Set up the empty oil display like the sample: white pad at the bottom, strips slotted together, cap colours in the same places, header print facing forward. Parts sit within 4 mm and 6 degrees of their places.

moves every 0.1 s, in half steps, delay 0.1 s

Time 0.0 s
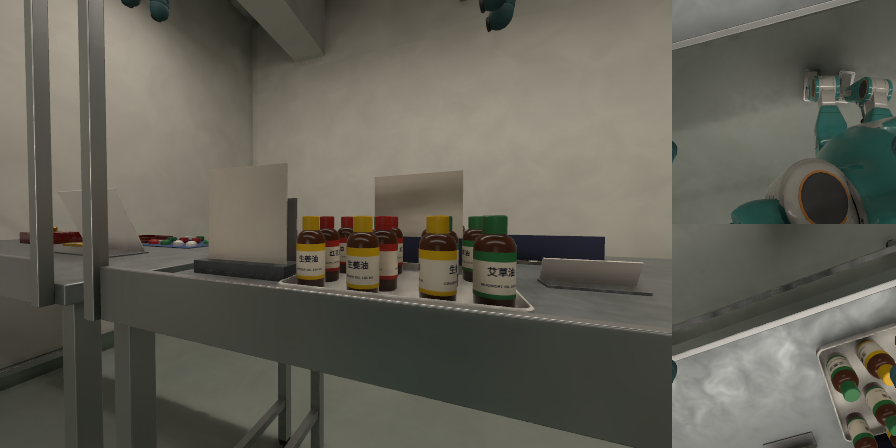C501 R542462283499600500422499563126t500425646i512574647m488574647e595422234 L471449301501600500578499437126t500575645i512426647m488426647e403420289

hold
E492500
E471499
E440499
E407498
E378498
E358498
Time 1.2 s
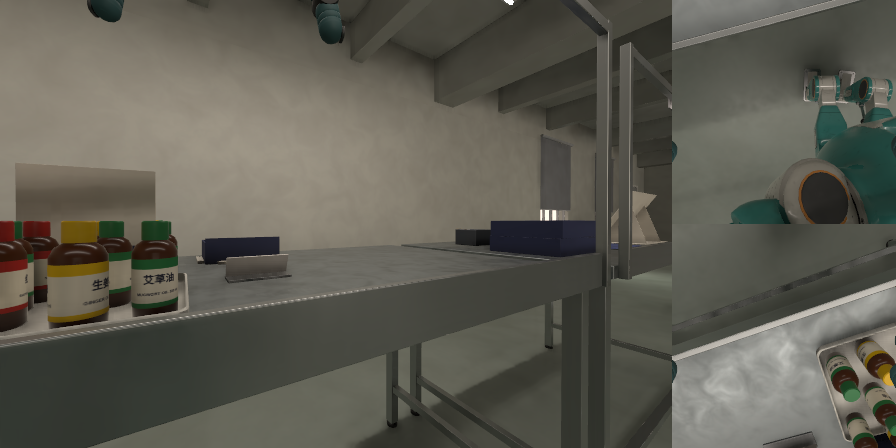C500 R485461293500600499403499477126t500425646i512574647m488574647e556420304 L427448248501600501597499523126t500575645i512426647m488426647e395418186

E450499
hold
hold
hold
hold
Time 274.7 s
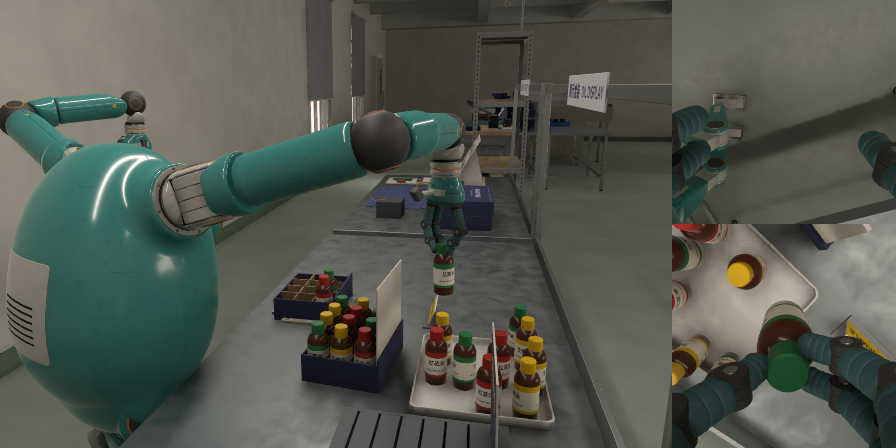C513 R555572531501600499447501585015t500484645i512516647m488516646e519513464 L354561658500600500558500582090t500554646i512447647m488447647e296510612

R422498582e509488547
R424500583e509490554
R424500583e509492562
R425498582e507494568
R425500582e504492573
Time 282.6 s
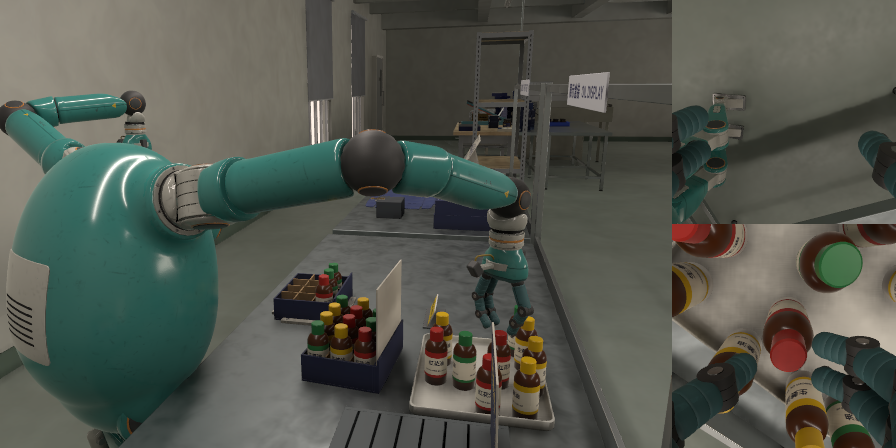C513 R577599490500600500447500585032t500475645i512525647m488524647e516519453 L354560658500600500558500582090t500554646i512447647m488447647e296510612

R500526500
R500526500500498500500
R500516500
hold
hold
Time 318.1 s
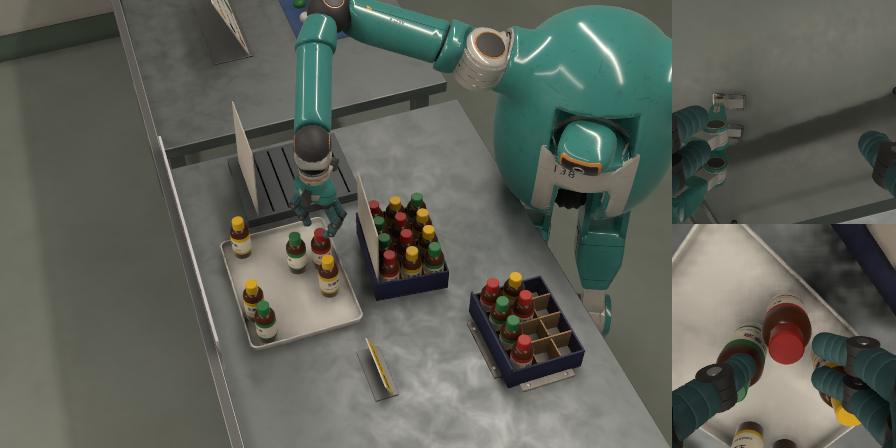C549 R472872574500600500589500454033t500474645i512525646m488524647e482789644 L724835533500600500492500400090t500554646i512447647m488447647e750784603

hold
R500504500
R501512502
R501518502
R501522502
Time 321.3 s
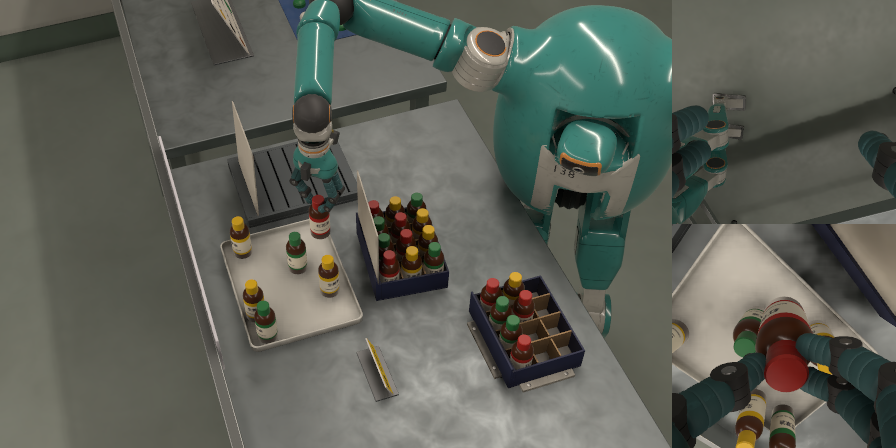C549 R474850574500600499589500454015t500483645i512515646m488515646e483787648 L724835533500600500492500400090t500554646i512447647m488447647e750784603

R553414471
R560416468
R564422466
R575446461500502500500
R585474456
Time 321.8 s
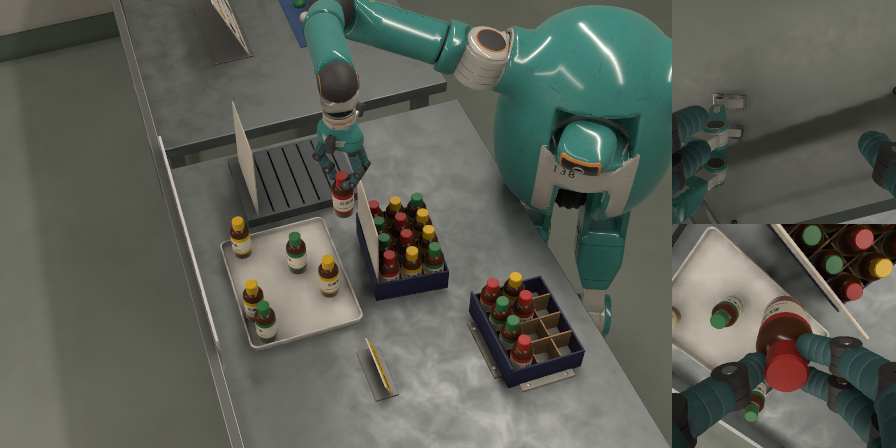C549 R488827567500600500589500455015t500483645i512515646m488515647e482786639 L724835533500600500492500400090t500554646i512447647m488447647e750784603

R594492452e505492429
R596500451e508488428
R594508452e512488426
R593518453
R593528453
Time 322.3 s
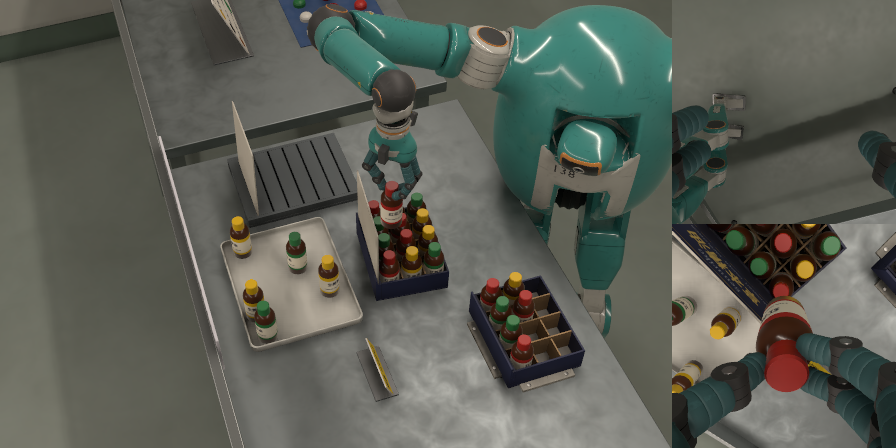C549 R512824554499600500589501454015t500483645i512515646m488515647e483784620 L724835533500600500492500400090t500554646i512447647m488447647e750784603

R593530453
R592532455
R592532455
R591532453e539500422
R591530453499498498500m500485494
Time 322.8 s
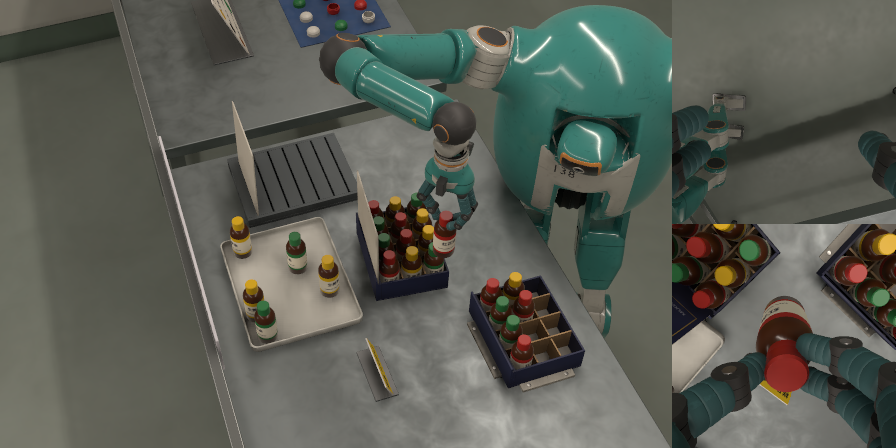C549 R537832541499600501589501454015t500483645i512515646m488515647e490784597 L724835533500600500492500400090t500554646i512447647m488447647e750784603

R591530453
R591532453497500499500
R591532453
R591532453e567508431
R588536457e570512437
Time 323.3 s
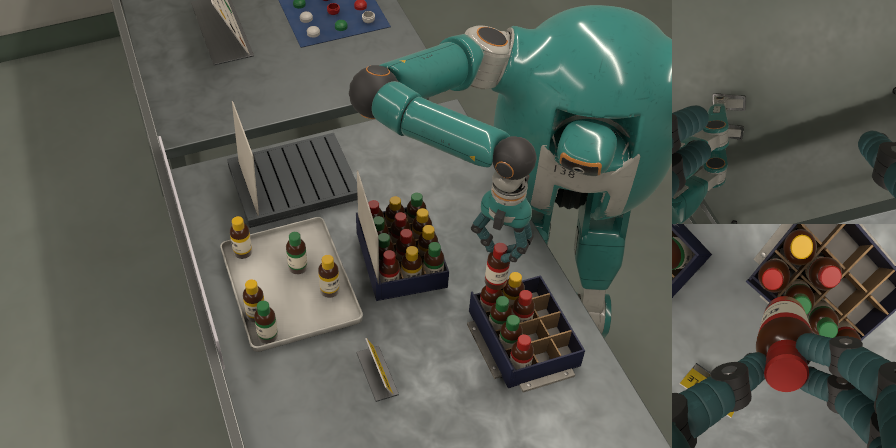C549 R561840528500600500589500454015t500483645i512515646m488515647e504787576 L724835533500600500492500400090t500554646i512447647m488447647e750784603

R581546460e565520446
R554564473e544530462
R527578487
R509570496
R502552499
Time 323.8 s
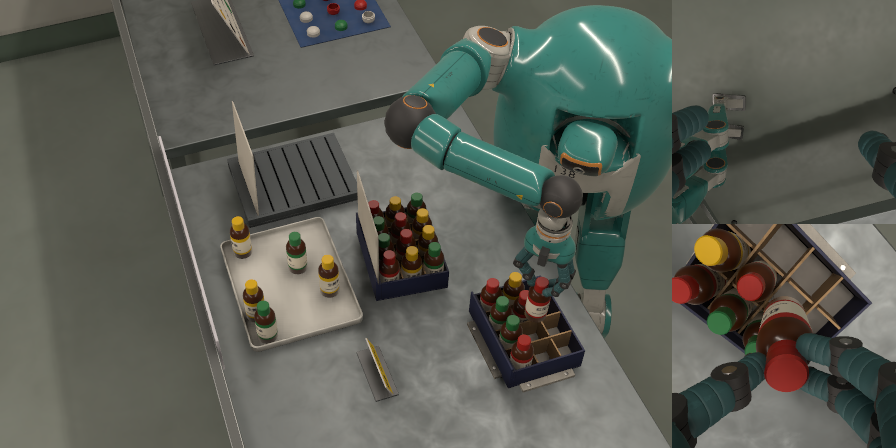C549 R578855519499600500589501454015t500483645i512515646m488515647e518793563 L724835533500600500492500400090t500554646i512447647m488447647e750784603

R498528501
hold
hold
hold
R500508500497500499500
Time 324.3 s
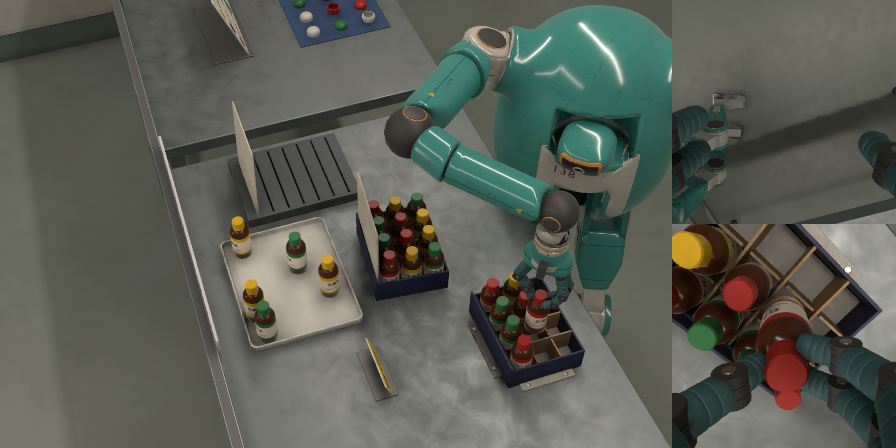C549 R578863519500600500589500454015t500483645i512515646m488515647e518797562 L724835533500600500492500400090t500554646i512447647m488447647e750784603

R498516501495500498500
R499524503
R498526501
R500536500
R500544500
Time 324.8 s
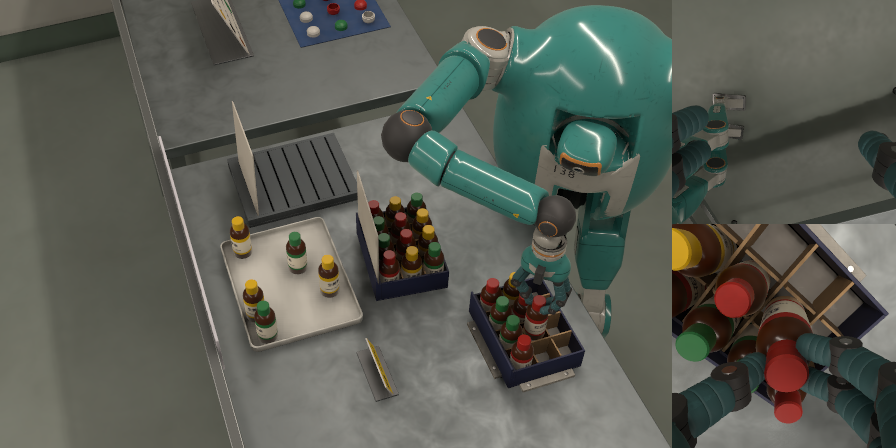C549 R578868519500600497589498454015t500483645i512515646m488515647e517799562 L724835533500600500492500400090t500554646i512447647m488447647e750784603

R501548502
R501542502e505516496
R500524500
Rt500511495i500492497m500488495
R500500500t500504499i500497500m500496499
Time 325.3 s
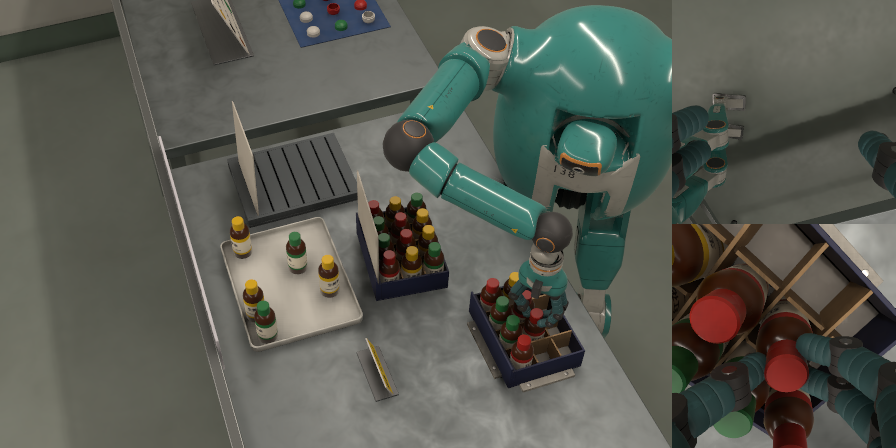C549 R578878519500600497589499454015t500483645i512515646m488515647e518804561 L724835533500600500492500400090t500554646i512447647m488447647e750784603

Rt500499500i500501500m500501500
Rt500498500i500502500m500502500
Rt500497500i500503500m500503500
Rt500496500i500504500m500504500
Rt500494500i500507500m500508500
Rt500496500m500506500
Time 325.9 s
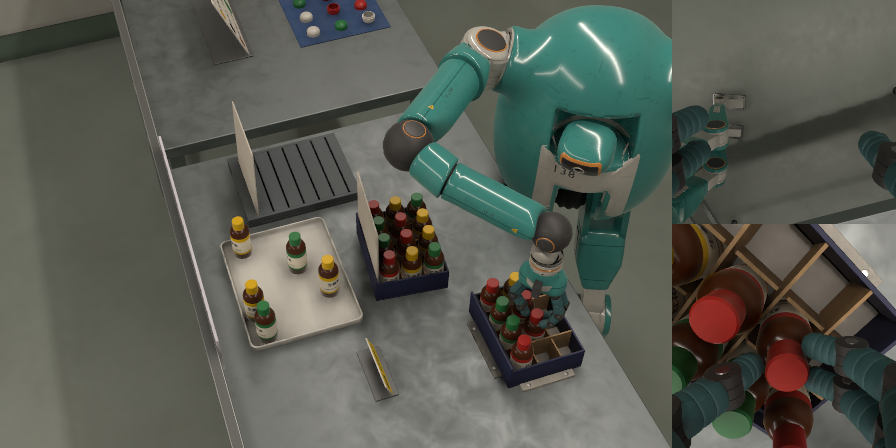C549 R578878519500600497589499454024t500478645i512519647m488519647e518804561 L724835533500600500492500400090t500554646i512447647m488447647e750784603

hold
Rt500499500
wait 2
R500478500
R498456501
R488444503
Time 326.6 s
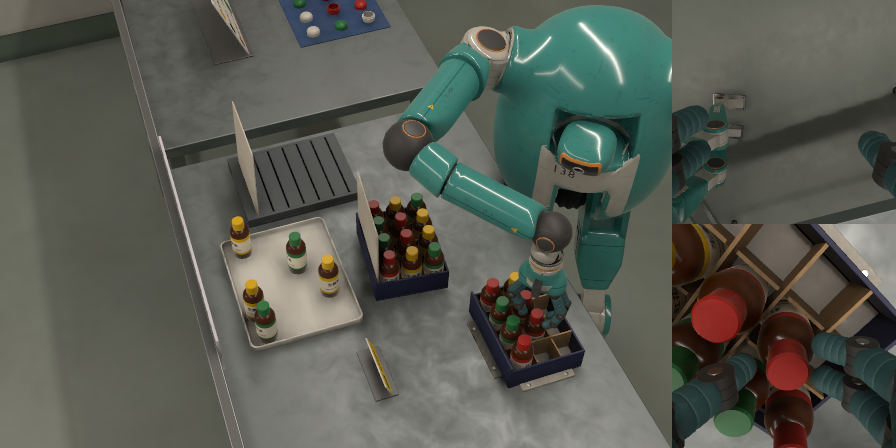C549 R578876519500600497589499454033t500475645i512524646m488524647e517804562 L724835533500600500492500400090t500554646i512447647m488447647e750784603

R471446509
R440454519
R414464529
R399470534503500501500e429476566
R399468534e434476571
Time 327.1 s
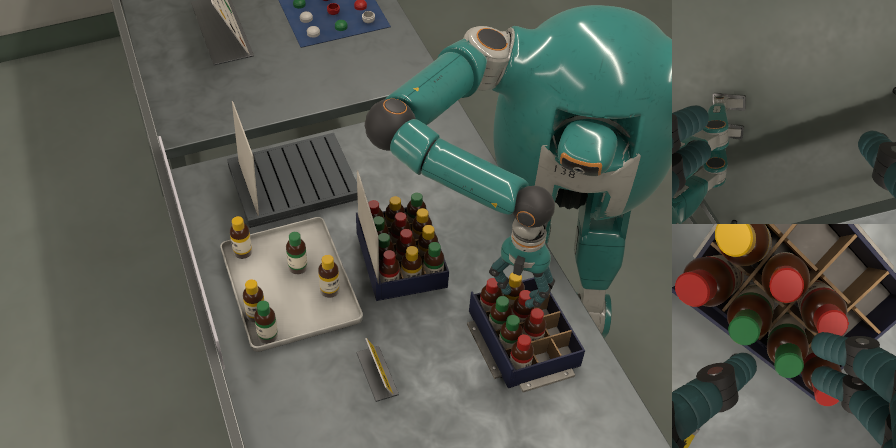C549 R566863523500600497589498454033t500475645i512524646m488524647e507797570 L724835533500600500492500400090t500554646i512447647m488447647e750784603

R401468533e438480575
R399470534e443484577
R399468534
R399470534503500501500
R399470534
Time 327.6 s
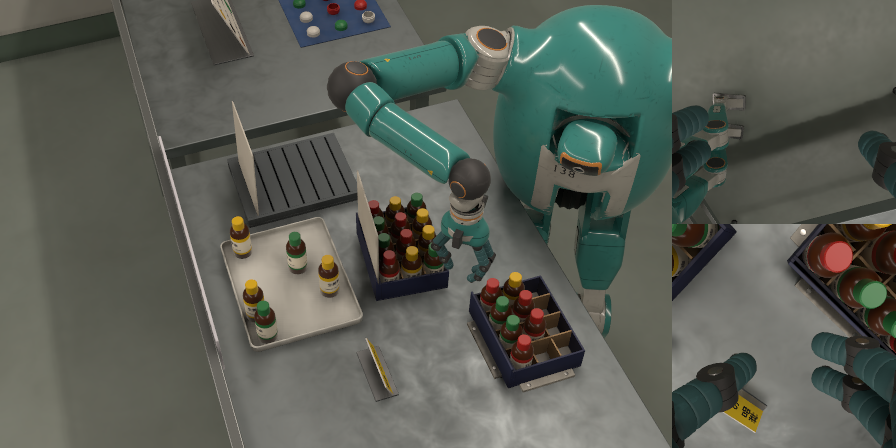C549 R539855533500600498589499454033t500475645i512524646m488524647e491792591 L724835533500600500492500400090t500554646i512447647m488447647e750784603

R399468534
R399468534
R397472535503500501500
R397476535
R399484534
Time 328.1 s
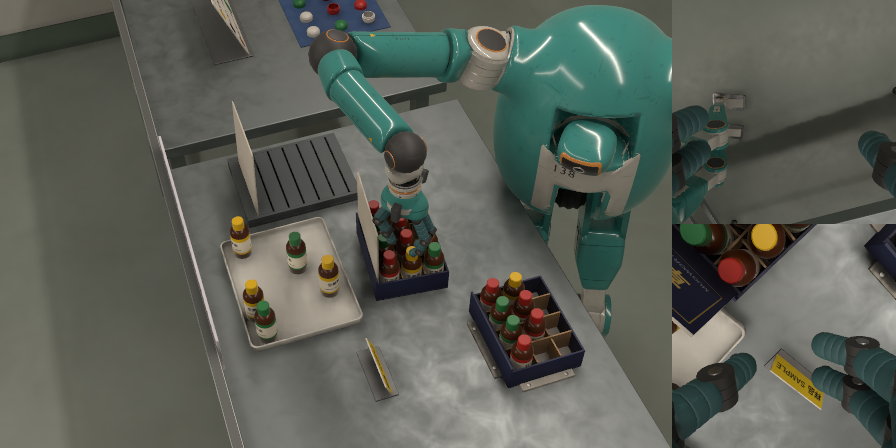C549 R512847542501600499589499454033t500475645i512524646m488524647e483790612 L724835533500600500492500400090t500554646i512447647m488447647e750784603

R401506533
R405534533503500501500
R416562528
R431578523
R443582520
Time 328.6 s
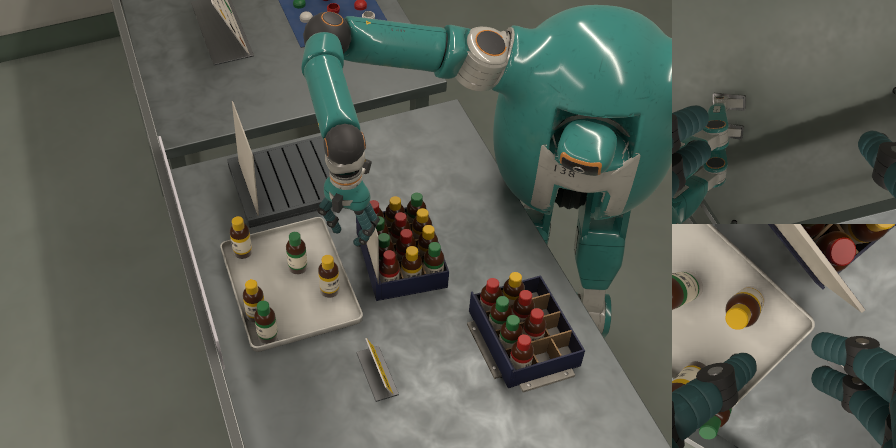C549 R487852551501600500589499454033t500475645i512524646m488524647e480791625 L724835533500600500492500400090t500554646i512447647m488447647e750784603

R453576517
R472566511
R489552505e498502492
R500530500e501500493
hold
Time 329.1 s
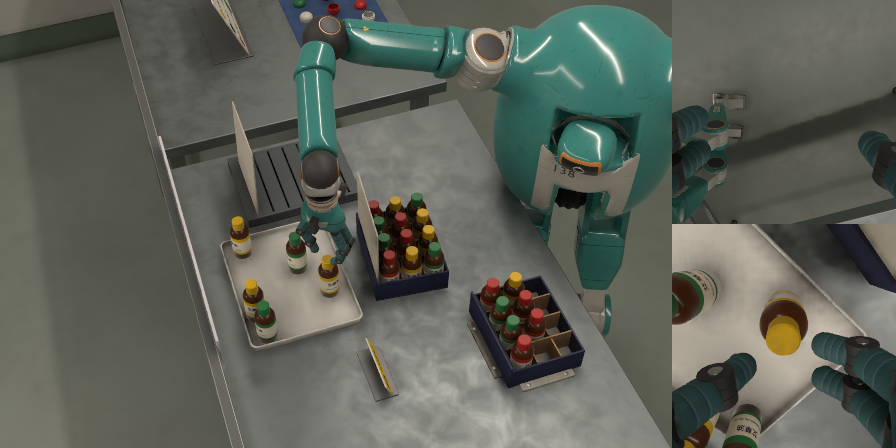C549 R476871555500600500589500454033t500475645i512524646m488524647e479793627 L724835533500600500492500400090t500554646i512447647m488447647e750784603

hold
hold
R500500500
hold
R501504502
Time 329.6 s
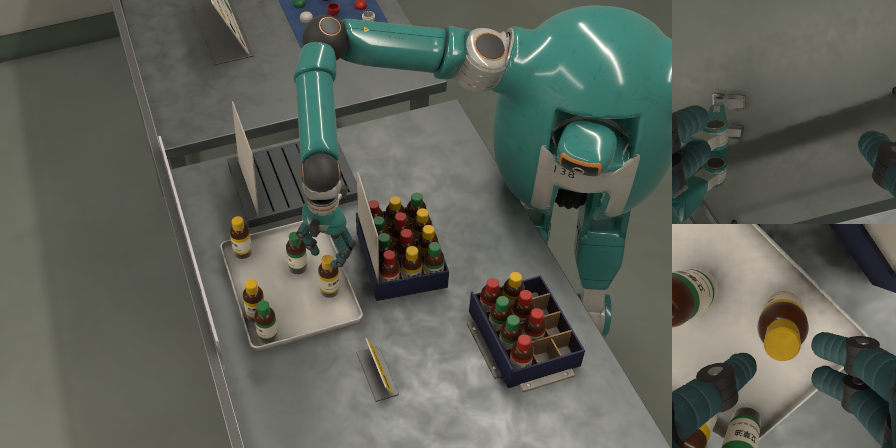C549 R477872555500600500589500454033t500475645i512524646m488524647e479793627 L724835534500600500492500400090t500554646i512447647m488447647e750784603

R501508506
R500512509
R501518506
R502524504
R501528502
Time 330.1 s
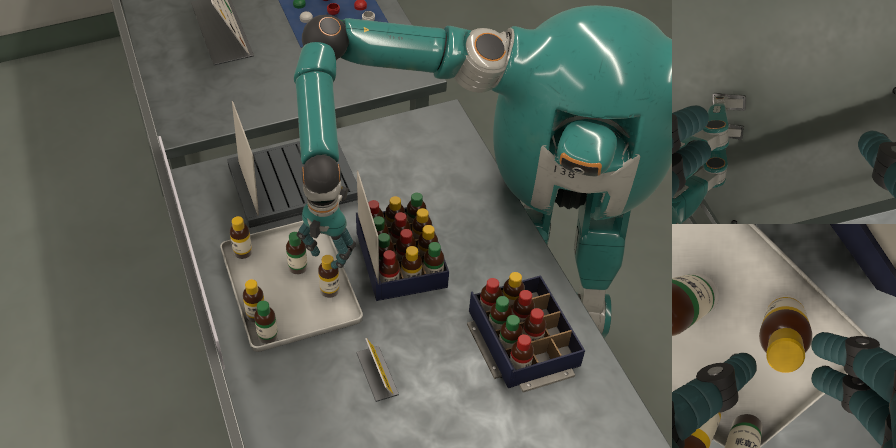C549 R477874556500600500589500454033t500475645i512524646m488524647e479794627 L724835533500600500492500400090t500554646i512447647m488447647e750784603

R500522500
hold
hold
Rt500504500i500496500m500495500
R500500500t500505500i500495500m500494500
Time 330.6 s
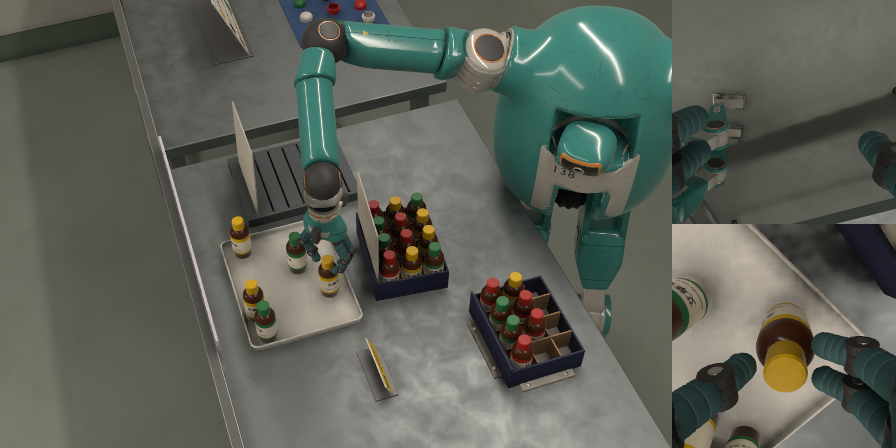C549 R477879556500600500589500454033t500475645i512524646m488524647e479795626 L724835533500600500492500400090t500554646i512447647m488447647e750784603

Rt500505500
Rt500505500i500495500m500494500
Rt500505500i500495500m500494500
Rt500505500i500495500m500494500
Rt500499500i500495500m500499499
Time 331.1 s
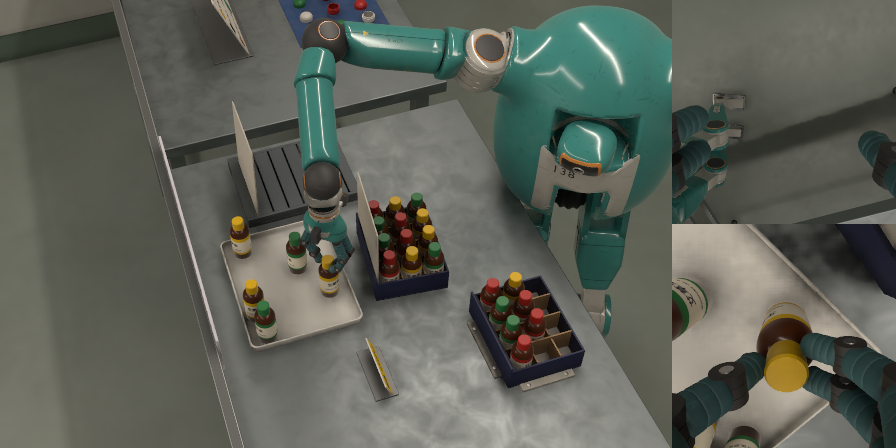C549 R477879556500600500589500454019t500481646i512517647m488517647e479795626 L724835533500600500492500400090t500554646i512447647m488447647e750784603

Rt500504498i500498499m500496498
Rt500511496i500494498m500492497
Rt500517493i500490496m500488496
R500496500t500513495i500492497m500490497
R500476500i500491497
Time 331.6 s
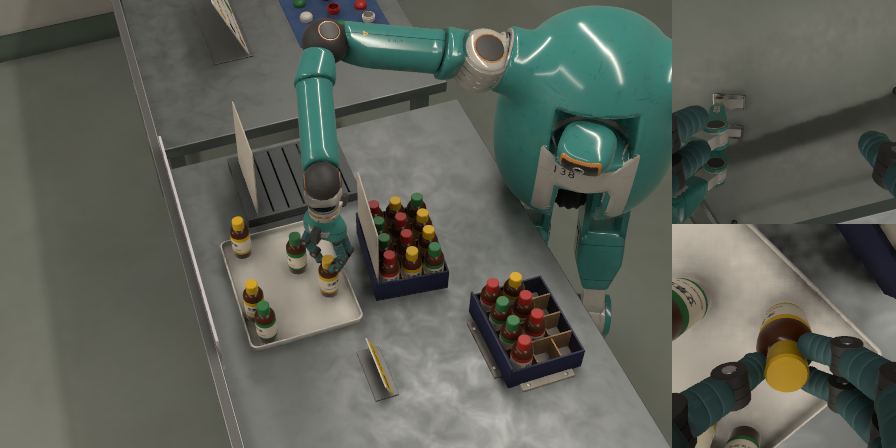C549 R477879556500600500589500454016t500483645i512516647m488515647e479795626 L724835533500600500492500400090t500554646i512447647m488447647e750784603

R502452499
R507434497
R515426493t500512495m500489496
R525414486t500514495i500489496m500488496
R534404482t500516494i500488495m500486495
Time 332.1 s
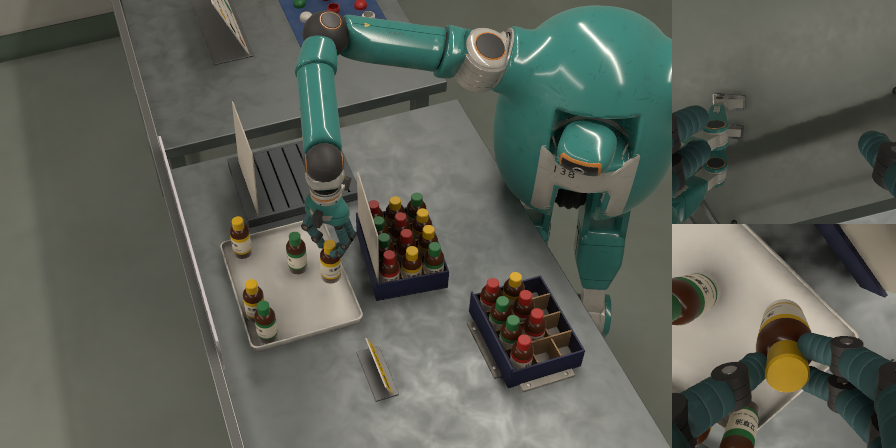C549 R479864555500600500589500454016t500483645i512516647m488516647e480792629 L724835533500600500492500400090t500554646i512447647m488447647e750784603

R537398481t500516493i500487495
R540398481
R538398482
R540400481e507478468
R546408476
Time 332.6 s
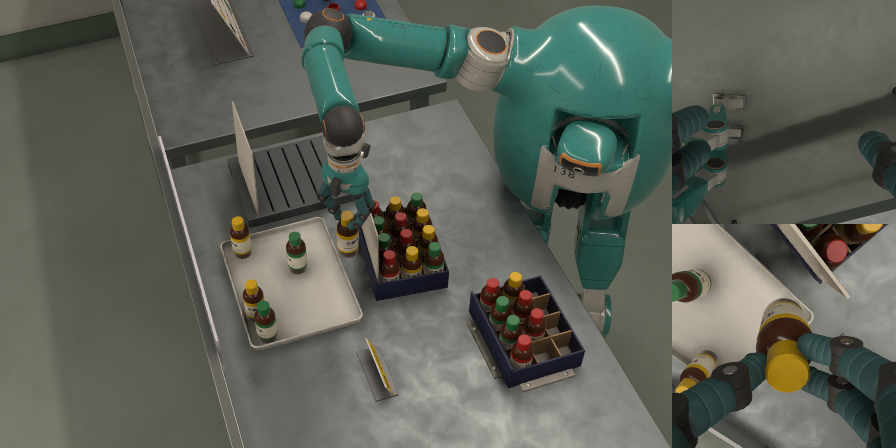C549 R489837551500600500589500455015t500483645i512516646m488515647e481789625 L724835533500600500492500400090t500554646i512447647m488447647e750784603

R556422474500502500500
R574462465
R589494459
R599518456
R599526456e523496434
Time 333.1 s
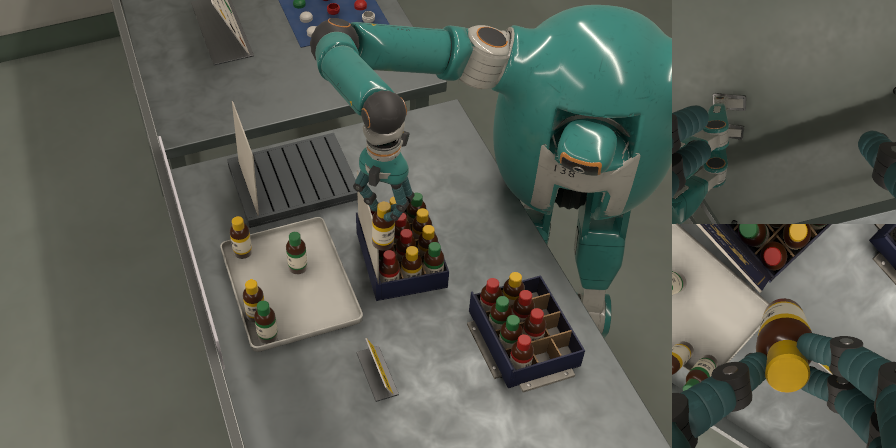C549 R508825542500600500589500454015t500483645i512516646m488515647e484785612 L724835533500600500492500400090t500554646i512447647m488447647e750784603

R599528456e528496432
R597528457e532500430
R597526457e536502430
R597530457e541504428
R597528457
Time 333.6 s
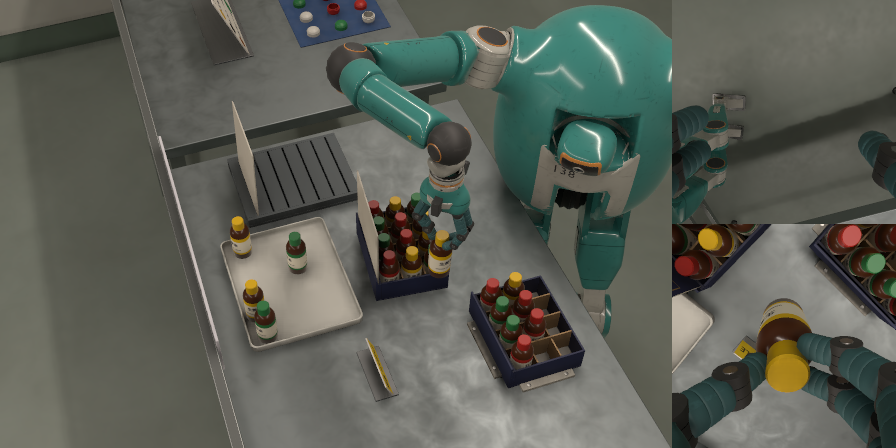C549 R534832530500600501589500454015t500483645i512516646m488515647e492785593 L724835533500600500492500400090t500554646i512447647m488447647e750784603

R597526457
R597526457
R597528457
R597528457e570508437
R597530457e574508441
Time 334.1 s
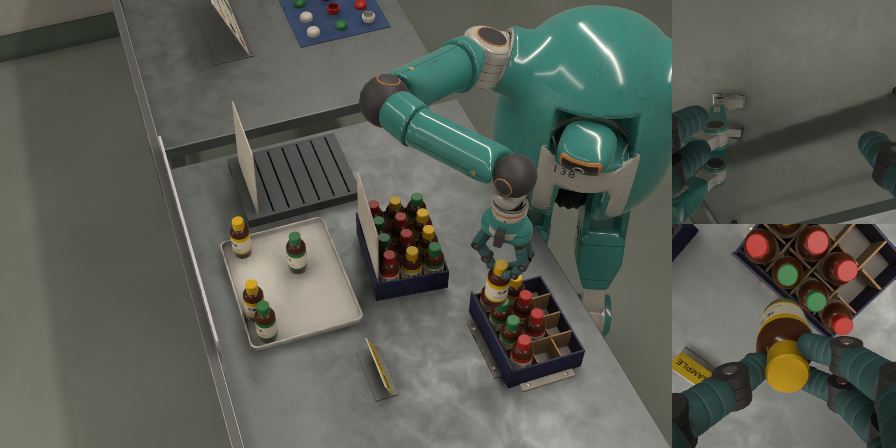C549 R560840518500600501589500454015t500483645i512516646m488515647e507787573 L724835533500600500492500400090t500554646i512447647m488447647e750784603

R595532458e577514447
R588540461497498499500e575522452
R563560473e551530468
R534580487e526540479
R511574495e506536489
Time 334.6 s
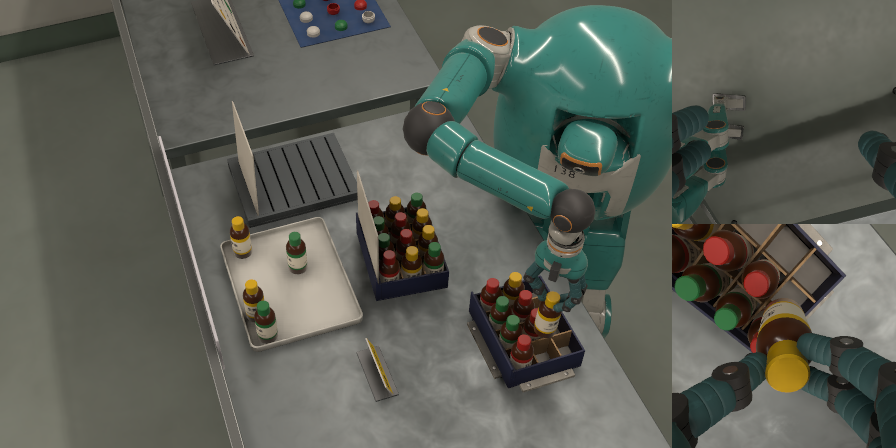C549 R582852508500600500589500454015t500483645i512516646m488515647e526792559 L724835533500600500492500400090t500554646i512447647m488447647e750784603

R502554499
R498528501
hold
hold
hold
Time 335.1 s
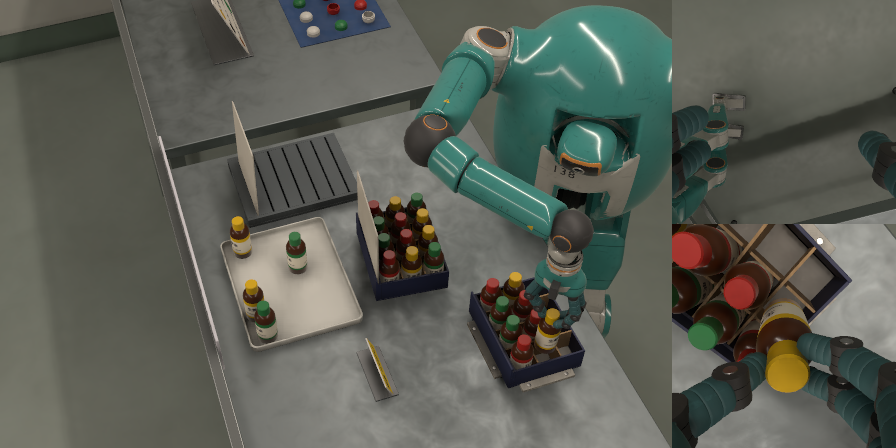C549 R582862508500600500589500454015t500483645i512516646m488515647e527798558 L724835533500600500492500400090t500554646i512447647m488447647e750784603

R500500500
hold
R500504500499500498500
R498512501498500496500
R496520502498500496500
R496526502498500496500
R498532501
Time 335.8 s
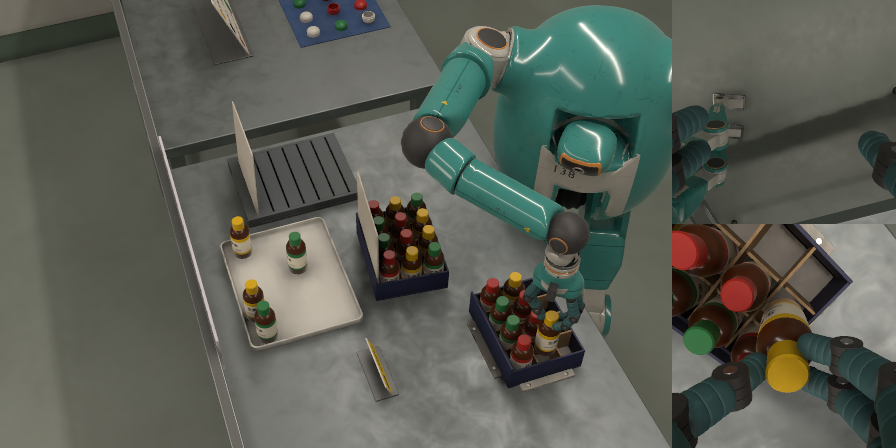C549 R582865508502600499589498454015t500483645i512516646m488515647e525800558 L724835533500600500492500400090t500554646i512447647m488447647e750784603

R500542500
R502548499
R500548500
R500534500
R501516502
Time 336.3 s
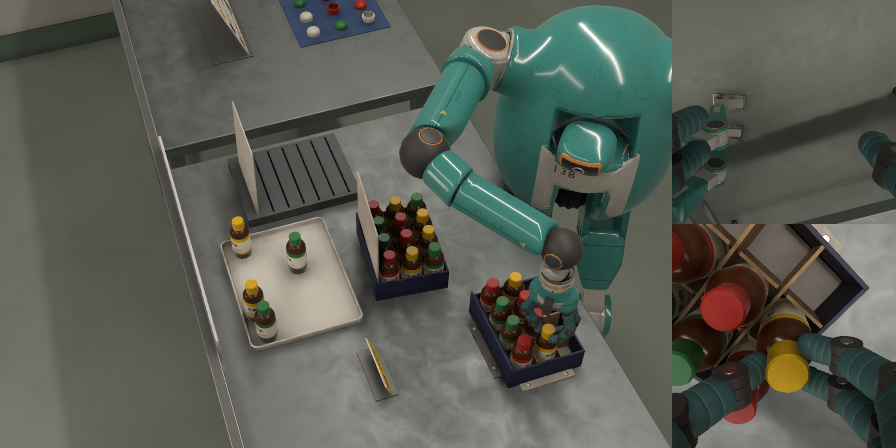C549 R582876508503600499589497454015t500483645i512516646m488515647e525806557 L724835533500600500492500400090t500554646i512447647m488447647e750784603

Rt500508497i500493497m500493497
R500502500t500499500i500499500m500499500
Rt500499500i500502500m500502500
Rt500498500i500503500m500503500
Rt500497500i500504500m500504500
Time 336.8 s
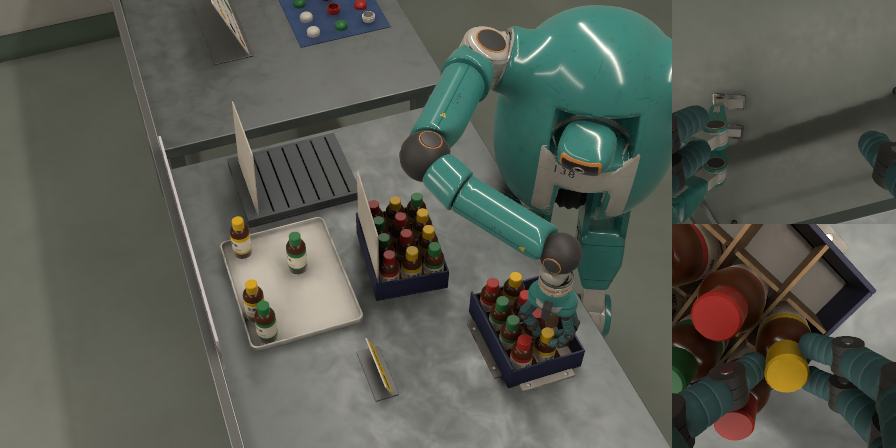C549 R582878508503600498589497454018t500481645i512517647m488517647e525807557 L724835533500600500492500400090t500554646i512447647m488447647e750784603

R500500500t500493500i500507500m500508500
hold
Ri500504500
Rm500502500
hold
hold
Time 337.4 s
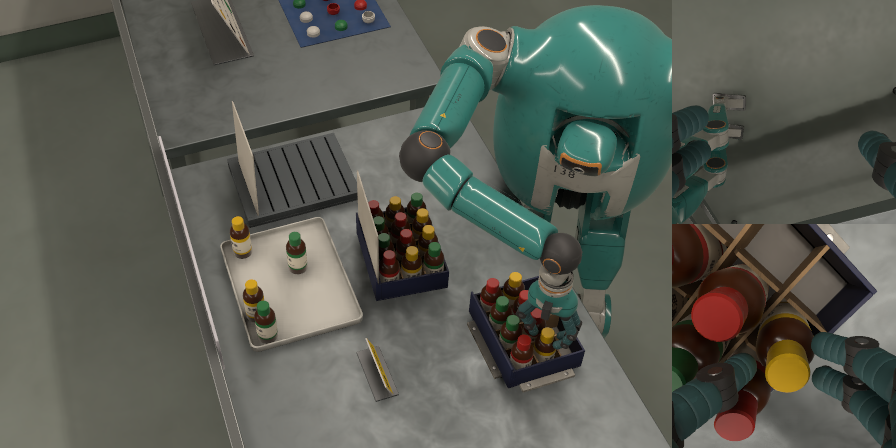C549 R582878508503600498589497454033t500474645i512524647m488525647e525807557 L724835533500600500492500400090t500554646i512447647m488447647e750784603

hold
R500478500
R498456501e497470503
R487444506
R471446513
R443454529
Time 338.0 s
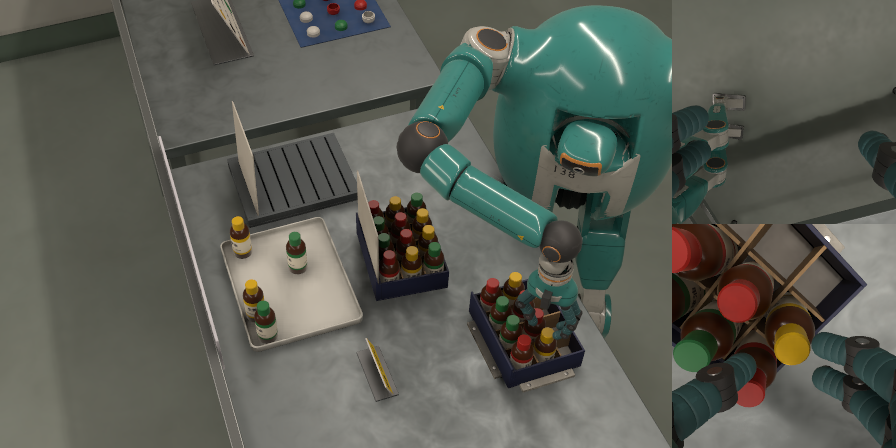C549 R580869509503600498589497454033t500474645i512525647m488525647e524803558 L724835533500600500492500400090t500554646i512447647m488447647e750784603

R416464541
R404472549
R405472551501500502500e425474566
R405472551
R404470549503500501500
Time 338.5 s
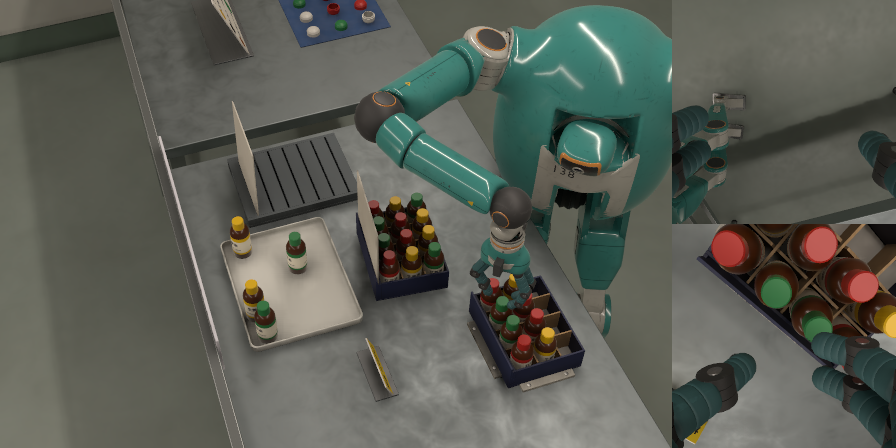C549 R557860521502600498589497454033t500474645i512525647m488525647e505796572 L724835533500600500492500400090t500554646i512447647m488447647e750784603

R402472550
R403470547
R404470549501500502500
R404470549e460480585
R404470549
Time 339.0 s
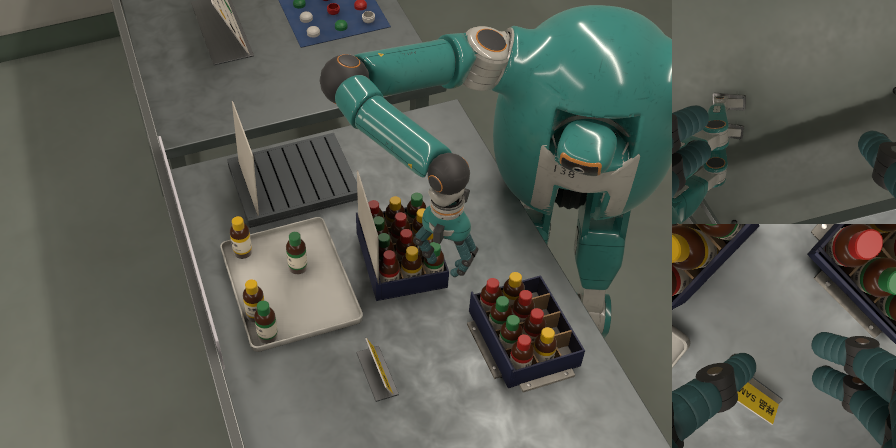C549 R531852534502600498589498454033t500474645i512525647m488525647e489792594 L724835533500600500492500400090t500554646i512447647m488447647e750784603

R404472549503500501500
R404472549
R402474550
R402482550501500502500
R402496550
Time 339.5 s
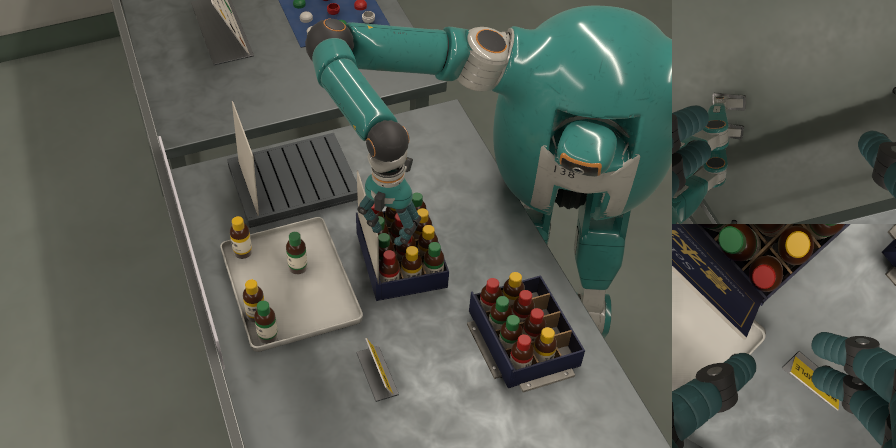C549 R506845548502600499589498454033t500474645i512525647m488525647e482789617 L724835533500600500492500400090t500554646i512447647m488447647e750784603

R404518549
R407538547501500502500
R411550546
R411552546501500502500
R413554545
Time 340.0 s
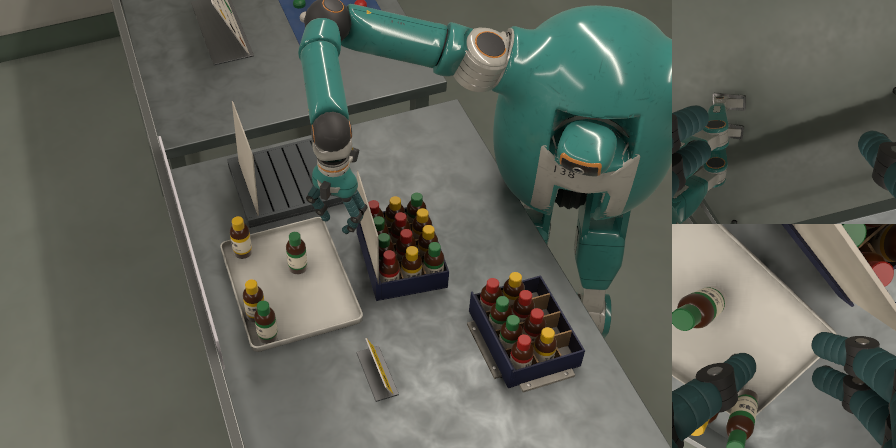C549 R481853561501600499589499454033t500474645i512525647m488525647e481789635 L724835533500600500492500400090t500554646i512447647m488447647e750784603

R415554544501500502500
R420552541
R431550536
R457550522
R483546510
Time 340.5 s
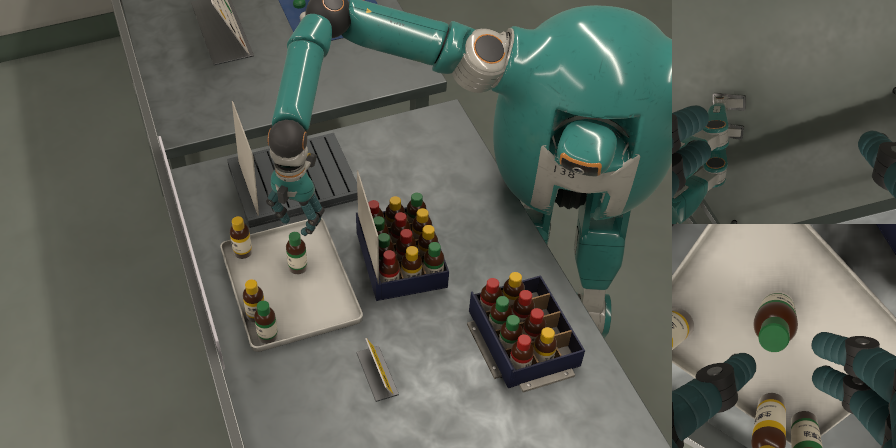C549 R460867572500600500589500454033t500474645i512525647m488525647e481789641 L724835533500600500492500400090t500554646i512447647m488447647e750784603

R496530502
R500510500
hold
hold
R502506499
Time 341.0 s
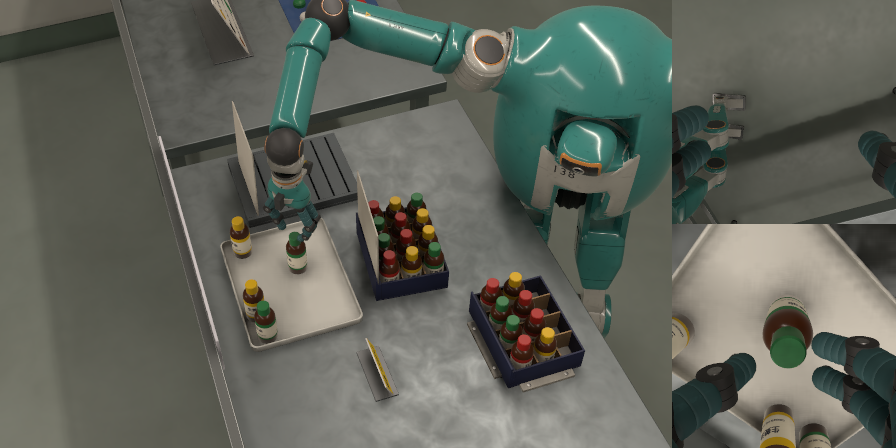C549 R459872573500600500589500454033t500474645i512525647m488525647e481790640 L724835533500600500492500400090t500554646i512447647m488447647e750784603

R503512497
R501518497
R500522500
R500524500
R500524500
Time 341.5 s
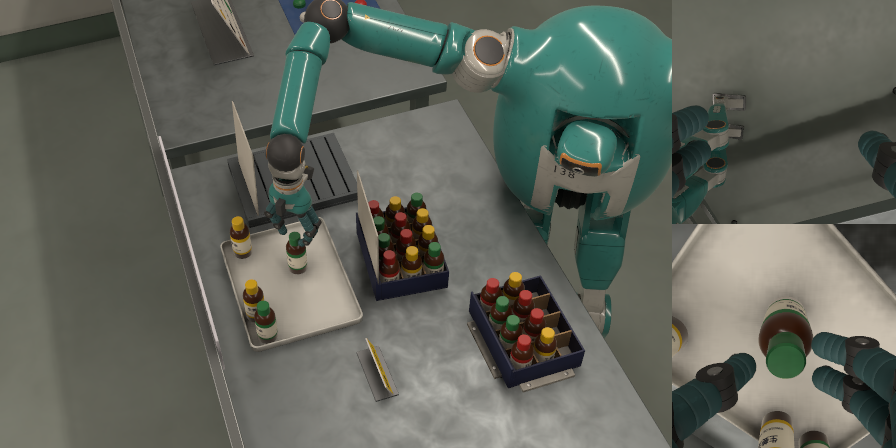C549 R459876572500600500589500454033t500474645i512525647m488525647e480791639 L724835533500600500492500400090t500554646i512447647m488447647e750784603

R500516500
hold
hold
Rt500504500i500496500m500495499
Ri500495500m500494499
Rt500504500i500495500m500494500
